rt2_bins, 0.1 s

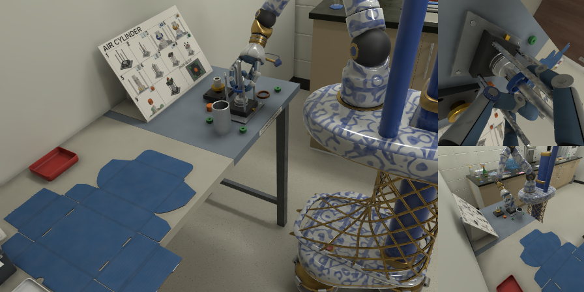R 435 115 910, -3 72 -69, -2 69 72, 48, tips 0 29 102, 30 16 148, -30 16 148. Base. Camera -215 1106 1580, 49 -62 -61, -82 -56 -10

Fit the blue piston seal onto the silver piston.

0 128 128 122 128 128 128 174 128 128 128 128 128 128 128 128 128 128 128 128
